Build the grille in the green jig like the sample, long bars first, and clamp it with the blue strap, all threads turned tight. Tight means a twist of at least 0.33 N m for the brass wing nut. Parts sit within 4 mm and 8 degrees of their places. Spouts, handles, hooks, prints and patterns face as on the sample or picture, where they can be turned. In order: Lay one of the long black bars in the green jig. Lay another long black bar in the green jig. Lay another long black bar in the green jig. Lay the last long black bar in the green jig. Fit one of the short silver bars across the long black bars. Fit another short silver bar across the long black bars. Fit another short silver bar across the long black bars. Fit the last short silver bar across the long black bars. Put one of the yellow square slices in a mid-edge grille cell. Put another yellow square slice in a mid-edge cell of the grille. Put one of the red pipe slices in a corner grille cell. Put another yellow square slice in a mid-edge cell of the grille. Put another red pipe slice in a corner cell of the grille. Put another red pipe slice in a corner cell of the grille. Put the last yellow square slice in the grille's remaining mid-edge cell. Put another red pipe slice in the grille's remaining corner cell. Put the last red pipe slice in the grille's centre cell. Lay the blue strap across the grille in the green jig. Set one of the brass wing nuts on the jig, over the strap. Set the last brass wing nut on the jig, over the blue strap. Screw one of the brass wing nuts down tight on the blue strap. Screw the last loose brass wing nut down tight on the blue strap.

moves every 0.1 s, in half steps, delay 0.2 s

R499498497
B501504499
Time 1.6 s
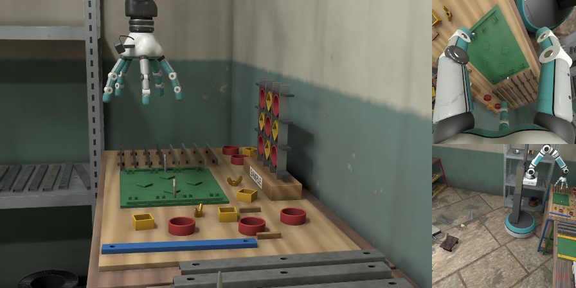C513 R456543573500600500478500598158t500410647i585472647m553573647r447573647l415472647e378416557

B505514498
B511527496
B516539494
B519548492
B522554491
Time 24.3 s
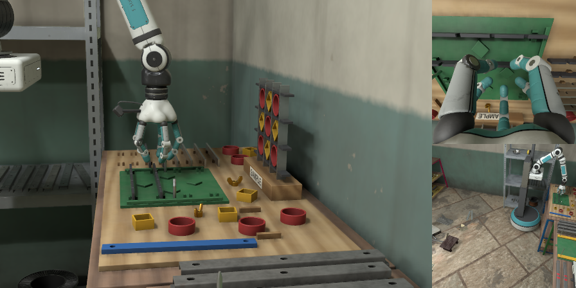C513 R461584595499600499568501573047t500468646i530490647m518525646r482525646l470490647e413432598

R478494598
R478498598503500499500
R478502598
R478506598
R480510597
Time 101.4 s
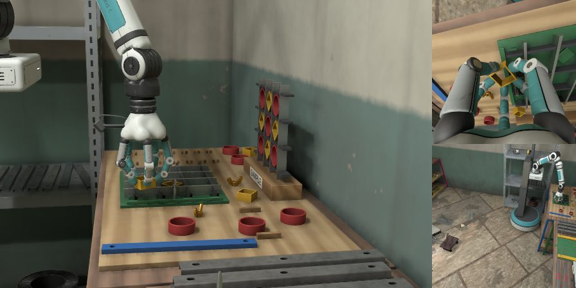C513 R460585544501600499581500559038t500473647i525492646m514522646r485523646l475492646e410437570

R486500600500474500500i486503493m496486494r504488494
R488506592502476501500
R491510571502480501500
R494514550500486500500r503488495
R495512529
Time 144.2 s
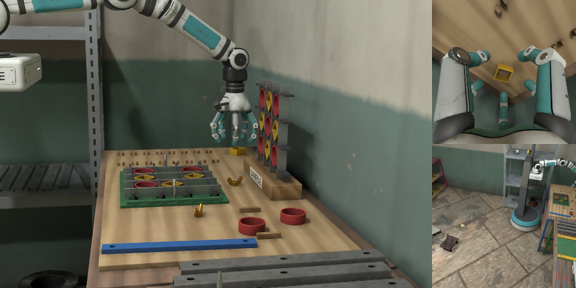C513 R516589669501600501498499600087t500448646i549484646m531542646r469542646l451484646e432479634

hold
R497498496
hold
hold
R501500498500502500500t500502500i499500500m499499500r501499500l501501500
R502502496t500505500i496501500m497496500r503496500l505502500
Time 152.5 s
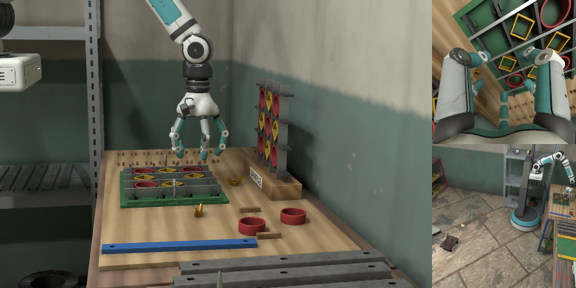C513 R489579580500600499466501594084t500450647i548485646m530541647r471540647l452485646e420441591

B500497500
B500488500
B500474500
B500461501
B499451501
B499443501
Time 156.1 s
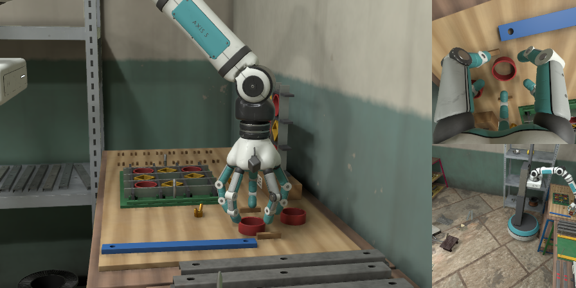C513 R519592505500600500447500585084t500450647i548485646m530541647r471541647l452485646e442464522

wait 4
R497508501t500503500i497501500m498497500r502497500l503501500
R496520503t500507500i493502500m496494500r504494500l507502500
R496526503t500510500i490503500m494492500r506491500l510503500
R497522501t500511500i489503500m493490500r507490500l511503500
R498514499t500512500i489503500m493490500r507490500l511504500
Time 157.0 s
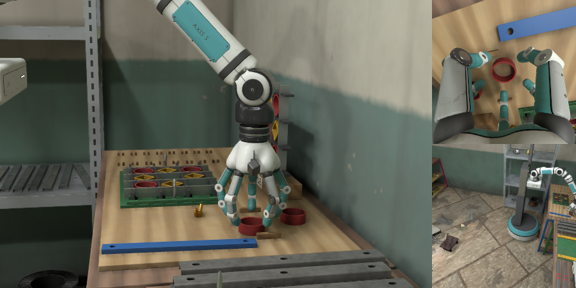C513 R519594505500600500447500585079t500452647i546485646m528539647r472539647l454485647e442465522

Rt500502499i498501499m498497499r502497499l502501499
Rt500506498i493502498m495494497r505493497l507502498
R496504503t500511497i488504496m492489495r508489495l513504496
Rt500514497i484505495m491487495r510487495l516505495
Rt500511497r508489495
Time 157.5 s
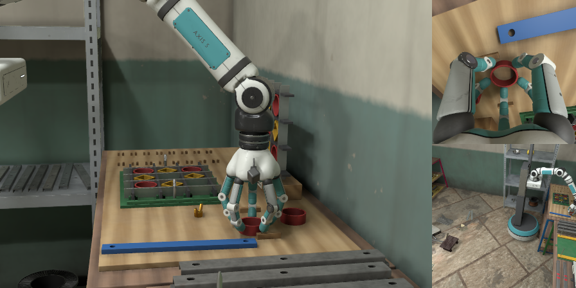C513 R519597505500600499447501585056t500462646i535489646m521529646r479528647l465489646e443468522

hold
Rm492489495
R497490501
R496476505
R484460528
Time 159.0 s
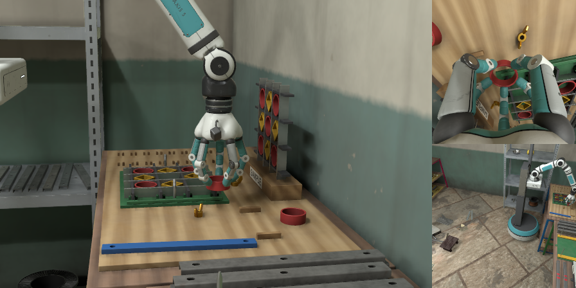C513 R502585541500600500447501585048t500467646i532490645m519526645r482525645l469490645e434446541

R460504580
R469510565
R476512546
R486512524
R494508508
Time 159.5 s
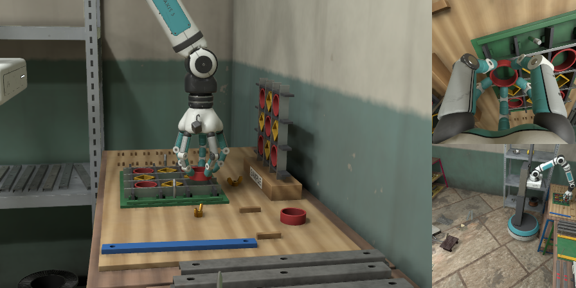C513 R491586565500600499447501585048t500467646i532490645m519526645r482525645l469490645e430442553

hold
hold
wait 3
R500498496
hold
hold
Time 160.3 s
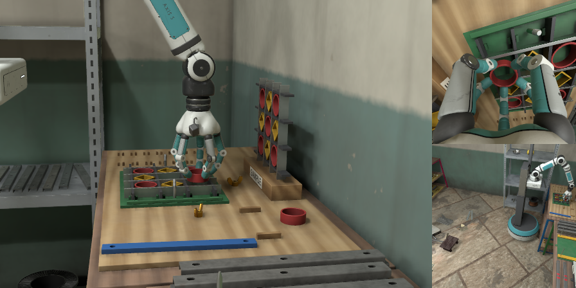C513 R490588567500600500447500585048t500467646i532490645m519526645r482525645l469490645e431443555

hold
R498502499501500498500
R497506501i488506495r509490495l512504495
R497508501
R497508501
R498510499
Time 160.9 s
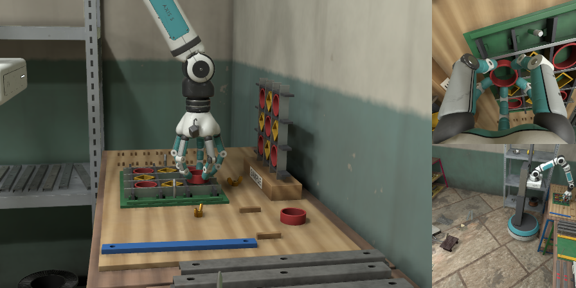C513 R490589567501600500447500585048t500467646i532490645m519526645r482525645l469490645e431443555

R499512497
R499508497
R499504497
hold
hold
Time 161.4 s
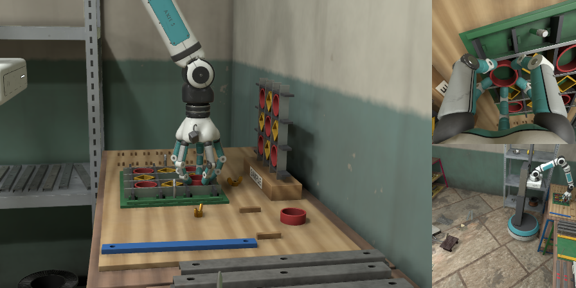C513 R490592567501600500447500585048t500467646i532490645m519526645r482526645l469490645e432445555

hold
R498500499t500504499i494503498m496494498r504495498l506502498
R498498499t500499500i499500500m500499500r500499500l501500500
Ri501500500m500501500r500501500l499500500
Rm500501500r500501500
Rt500499500i501500500m500501500r500501500l499500500
Rm501501500r499501500
R498496499t500495500i505499500m504505500r497505500l495498500
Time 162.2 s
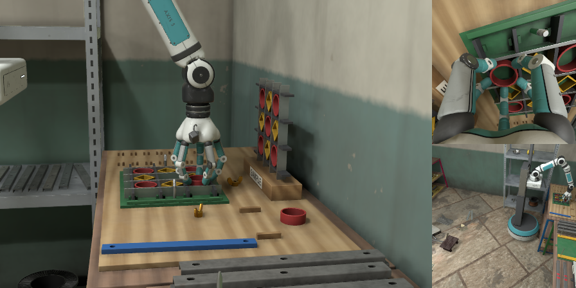C513 R490592567501600500447500585051t500465646i534489646m520527646r481527646l468490646e432445555

R498490499t500489500i509497500m507509500r493510500l491497500
R499480497t500487501i512496501m508511501r492511501l488496501
R503474493t500489501i511496501m507509501r492510501l489496501
R524470472t500494500
R553468450m503503500l495498500
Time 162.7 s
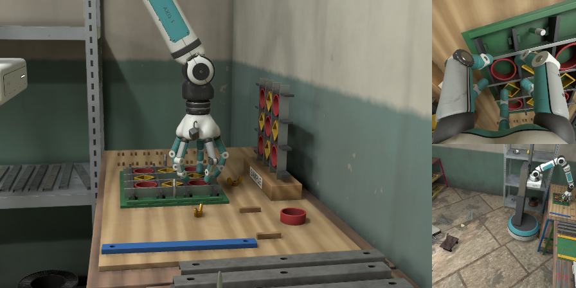C513 R490590567501600500447500585070t500456646i541487646m525535646r476535646l460488646e431444555

R571474434
R576486430
R575494427
R576496428
R576498428
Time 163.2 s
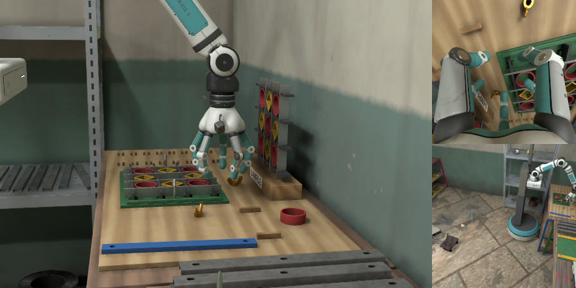C513 R504584554500600500447500585084t500450646i548485647m530540647r471541647l452485647e434447547

R576500430
R576504430
R576508430
R573514431
R568518437
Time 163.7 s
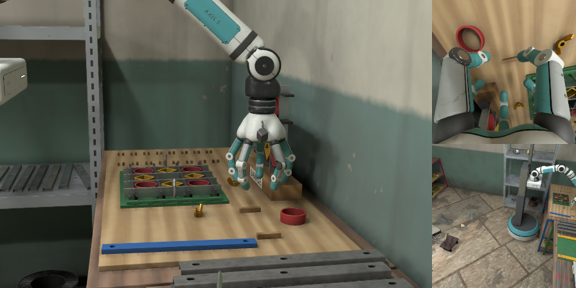C513 R527584533500600500447500585084t500450646i548485647m530541647r471541647l452485647e443461538

R553522450
R536522466
R519516483
R507510494
hold
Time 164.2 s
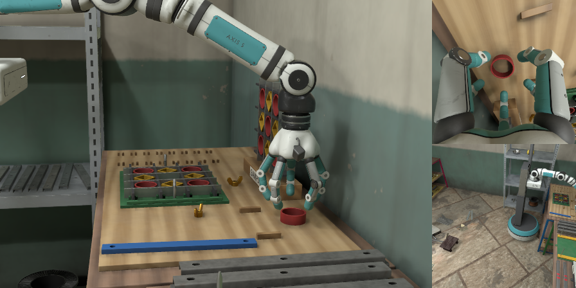C513 R542590520500600500447500585084t500450646i548485647m530540647r471541647l452485647e449484531

hold
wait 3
R497498501
R496498503
hold
hold
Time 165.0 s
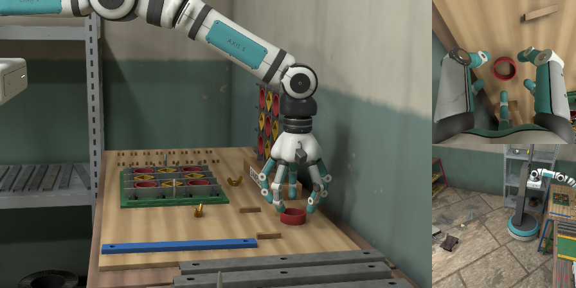C513 R542591520501600500447500585084t500450646i548485647m530541647r471541647l452485647e449487530

hold
R496508500t500503500i496501500m498497500r502497500l503501500
R496520500t500507500i493502500m496495500r504494500l507502500
R497526501t500510500i490503500m494492500r506491500l510503500
R497524501t500511500i489503500m493491500r507490500l511503500
R497514501t500511500i488504500m493490500r507490500l511504500
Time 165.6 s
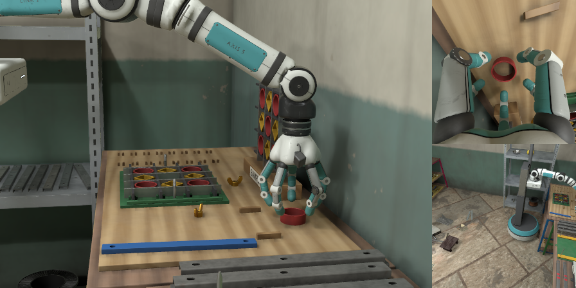C513 R542594520501600500447500585079t500452646i545485647m529539647r472539647l454485647e449488530

R497504501t500501500i497501499m498498499r502498499l503501499
Rt500505499i492503498m495494498r505493498l508503498
Rt500501500i497501500m499499500r502498500l502500500
Rt500504501m498497501l503501501
R496498498t500499501i499500500m501501501r500500501l499500501
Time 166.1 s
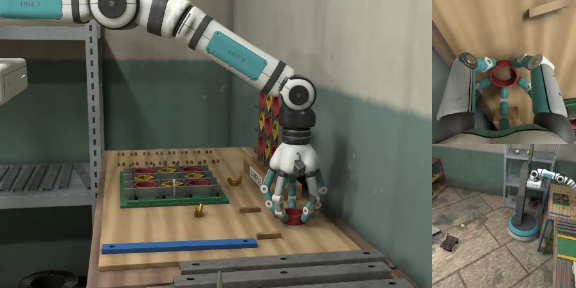C513 R542597520501600500447500585056t500463646i534489647m522529646r479529646l465489646e449491531

Rt500503499i493502497m497496498r503495498l506502498
R498498499t500508496i488504494m494491495r507489494l512503495
R498488499t500510496i485505494m492489495r509487494l514504494
R494474504
R475460519r508489495
R454454536
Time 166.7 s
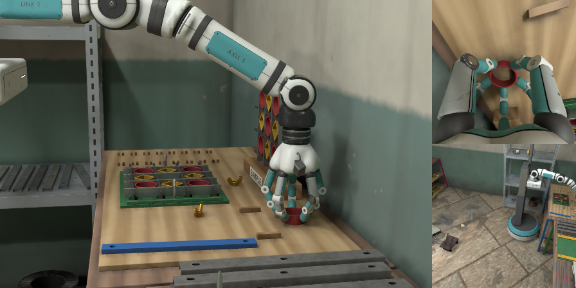C513 R542597520500600500447500585049t500466646i531490646m519526645r481526646l468490646e449491530

R437458550
R425468560
R420476566
R418482565501500503500
R418486565
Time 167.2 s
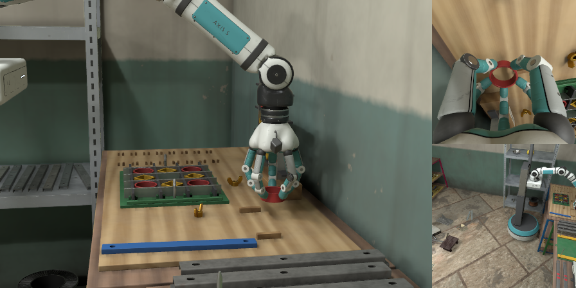C513 R530587531501600500447501585048t500466646i531490646m518525645r481526646l468490646e445467536

R420486566
R419488568
R417490567
R418494565
R418494565
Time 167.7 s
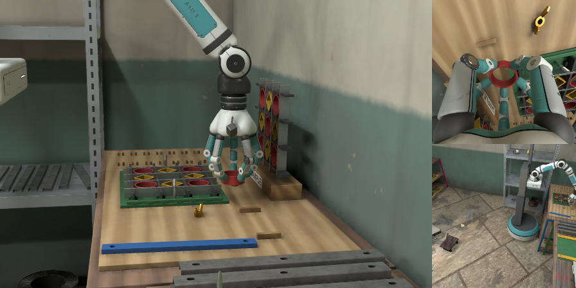C513 R508584549501600500447500585048t500466646i531490646m518525645r481526646l468490646e436448545

R418498565
R418500565
R421504564
R425506560
R437512550
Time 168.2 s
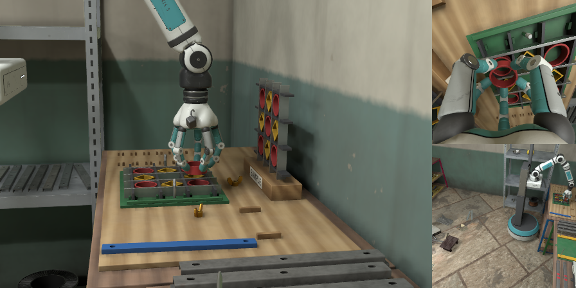C513 R486583567500600500447500585048t500466646i531490646m518525645r481526646l468490646e427438554

R452516537
R470516521i486503495m494491496
R488510507
R498504499
R499500497
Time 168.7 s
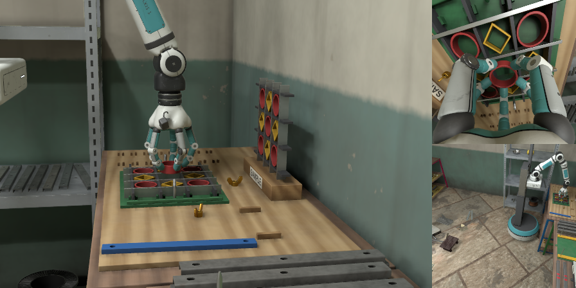C513 R472587580500600500447500585048t500466646i531490646m518525645r481526646l468490646e423436562

hold
hold
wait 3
R500498496
hold
hold
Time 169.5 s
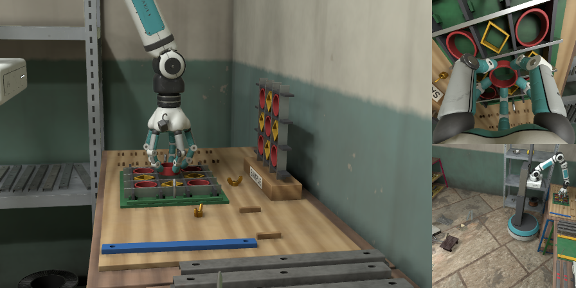C513 R471588580500600500447500585048t500466646i530490646m519525645r481526646l468490646e423437562

hold
R498502499i486504494
R498506499498500499500
R498510499
R498510499
R496510498
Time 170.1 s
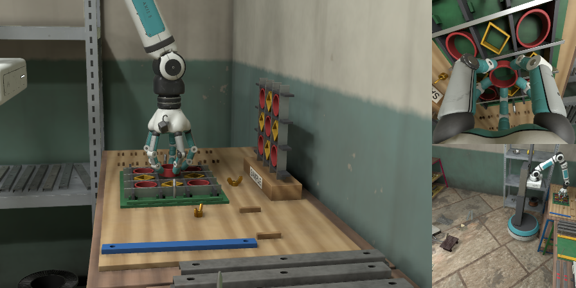C513 R471589580500600500447500585048t500466646i530490646m519525645r481526646l468490646e424437563

R497510496
R499508497
R499504497
hold
hold
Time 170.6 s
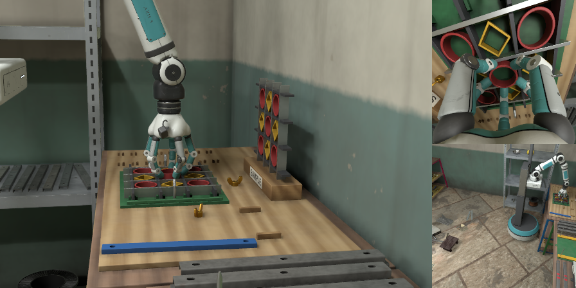C513 R471592580500600500447500585048t500466646i530490646m519525645r482526646l468490646e425440563

Rt500504499i493502498m496496499r504494498l507502498
Rt500499500i499500500m500499500r501500500l501500500
Ri501500500m500501500r500501500l499500500
Rt500499500m500501500r499501500
R498500499m500501500r499501500l499500500
R498498499t500499500i501500500m501501500r499501500l499500500
R496496498t500498500i502499500m501502500r498502500l498499500
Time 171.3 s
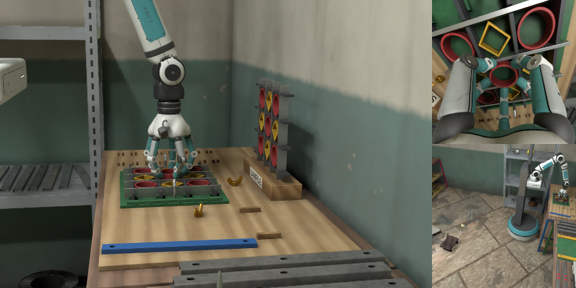C513 R471592580500600500447500585051t500465646i532489646m520526646r481527646l467490646e425440563

R497492496t500498500l498499500
R499484497i503499500m502502500r498503500
R499478497m502502500
R498480499t500499500m502502500l499499500
R498486499i501500500
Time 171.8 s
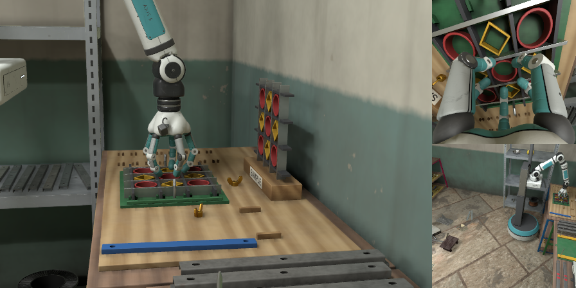C513 R471590580500600500447501585057t500462646i535488646m521528646r479529646l465489646e425439563

R499490497m500502500
Rr499501500
R499498497
hold
Ri501500500m501500501r500500501l499500501
Rt500492503i511497503m505506503r496506503l488496504
Rt500476505i536489503m514519505r486519505l464489503
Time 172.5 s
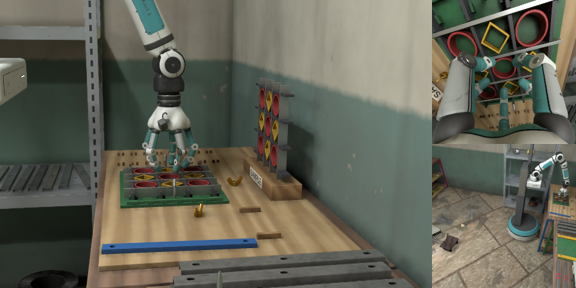C513 R471587580500600499447501585060t500462646i536488647m522531646r478531646l464488646e423437562

Rt500459503i561480493m521529503r479529503l439480492
Rt500460498i559481485m526535498r474535498l442481485
Rt500473496m519526496r481526496l460487484
Rt500484496i517494490
Ri511496492l489497491
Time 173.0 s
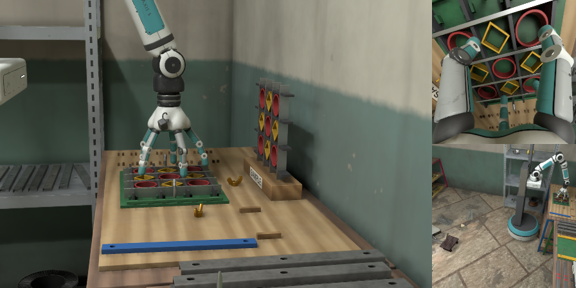C513 R471588580500600499447501585129t500425651i589471645m542558651r458558651l411471645e423437563

Ri508497493l492498493
Rt500500499i506498494
R499496497t500504500m499499499r501499499
R500488491t500507500m497496499r503496499
R501478479500502500500t500509500m495494499r505494499
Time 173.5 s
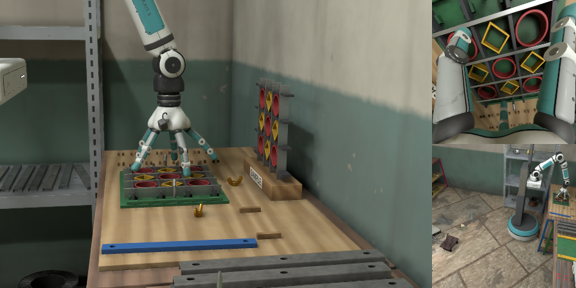C513 R471587580500600499447501585158t500410646i609464632m553572647r447572647l388464630e423437563

R504472449500506500500t500510500m495493500r505492500
R508468418500510500500t500510500m494492500r506492500
R510472399500512500500t500508500m494491500r506491500
R512478395500514500500t500506500m493490500r507491500
R513484393500514500500t500505500m493491500r507491500
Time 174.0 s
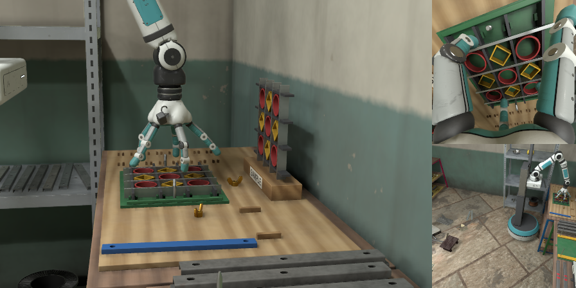C513 R473581567500600500452500588137t500424647i609465633m545563647r455562647l388464629e421433556

R513484393500514500500t500505500m493491500r507491500
R511488392498514499500t500506500m493491500r507490500
R511490392498514499500t500507500m493490500r507490500
R513494393500514500500t500508500m493490500r507490500
R513494393500514500500t500509500m493490500r507490500
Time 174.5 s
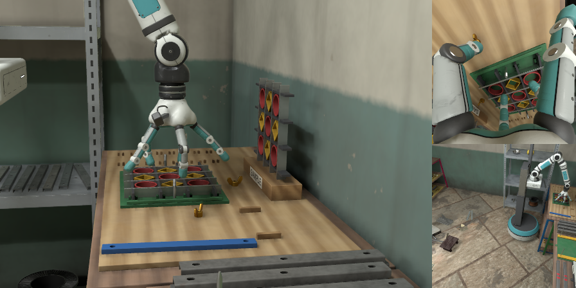C513 R476578541500600500462500593112t500432647i609465633m536550647r464550647l388464629e420430541

R513496393498512499500t500509500m493490499r507490499
R513498393498512499500t500508500m493490495r507490495
R511502392498514499500t500509500m493490491r507490491
R513504393498514499500t500510500m494491489r507491489
R513508398498514499500t500511498m494492490r506492490
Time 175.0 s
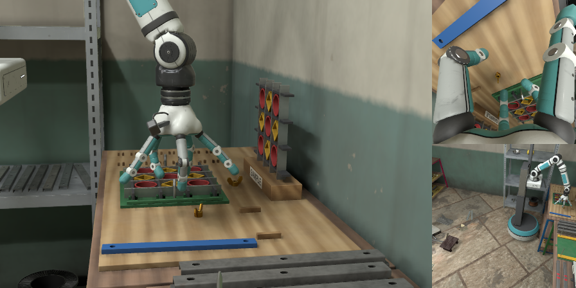C513 R481577509500600500475500597076t500445647i609465633m525534644r475534644l388464629e421432526

R510512405500512500500t500511494m494492494r506492494
R508518422500510500500t500511490m498497497r502497497
R506520445498506499500t500511488m498497499r502497499
R502516472498504499500t500511491
R500510491t500508497m499499500
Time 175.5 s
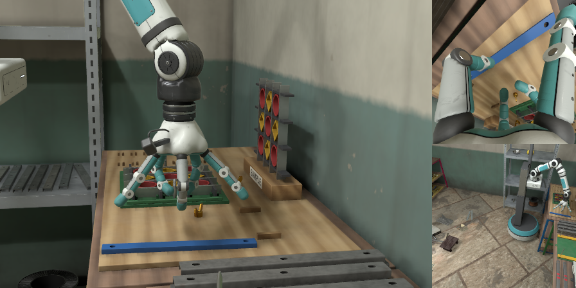C513 R484580486500600501486499599048t500461641i609465633m517523633r483523633l388464629e423439513

Rt500499503i503499497m498497499r502497499l502500502
Rt500495502i504499496m499499500r501499500l500499500
R497498501t500499498
Rt500504497l499500499
hold
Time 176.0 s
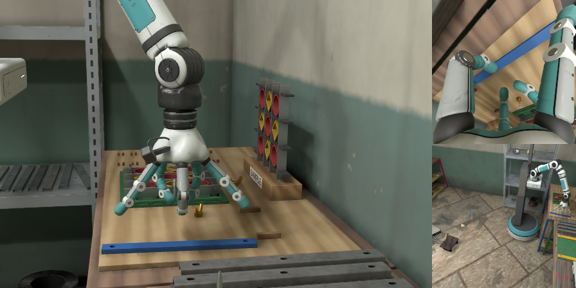C513 R484583482501600500487500599040t500467636i609465633m515521632r485521632l388463630e425442510

Rt500504499
R496498503t500503499i502499498
hold
Rt500501500
hold
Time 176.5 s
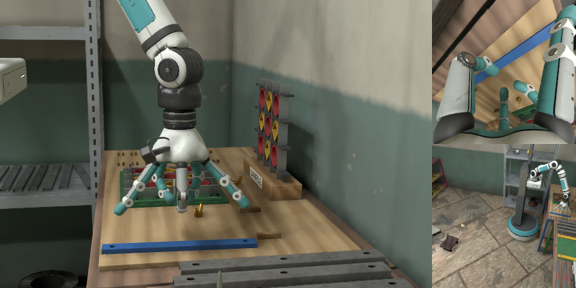C513 R484583482501600500487500599036t500473633i608465633m515521632r485521632l387463629e424442510

hold
R497504501
R497514501
R499534502
R499550502499500502500
R499560502
R497562501502500501500
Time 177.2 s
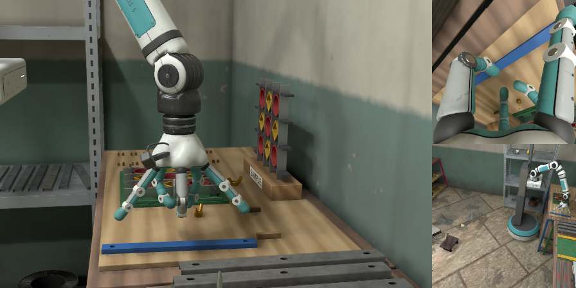C513 R484585483501600500487500599036t500473633i608465634m515521632r485521632l387463629e426444510

R497554501
R498542499
R498524499
R497512501
R497504501
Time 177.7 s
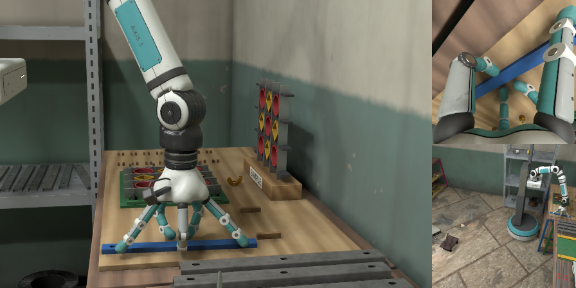C513 R484602483499600501487499599036t500473633i608465634m515521632r485521632l387463629e432455507

R497504501i504499496
Ri505499496
Ri505498495
Ri507498494r499500501
Ri504498496
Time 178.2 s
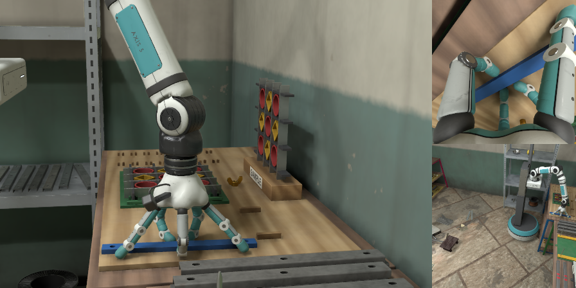C513 R484603483499600500488500599036t500474632i609465633m515521632r485521632l387463629e433456507

Rt500501501i502499498m499499501r500499501
Rt500505500m497496500r503496500
Rt500508500m495493500r505493500
Rt500510500m494491500r506491500
Rt500510501m494491501r506491501
